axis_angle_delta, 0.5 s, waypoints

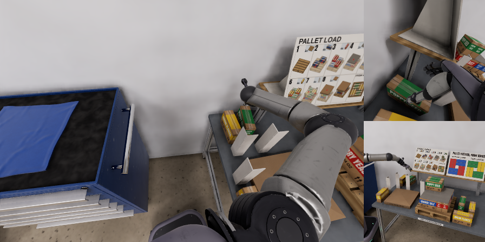R 464 -588 225, 41 -20 -89, -44 -90 0, 74, tips 13 -4 105, 18 83 106, 3 82 105, -11 83 102. Base. Head -23 53. Camera 119 -32 787, 56 -23 -80, -39 -92 0

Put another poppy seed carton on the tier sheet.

position: 0.0 -1.9 -11.2; rotation: 0.00 -0.32 -0.95 0.5; gripper: 7.4; thumb: 0.0 0.0 0.0; middle: 0.0 0.0 0.0
base: 0.0 0.0 0.0
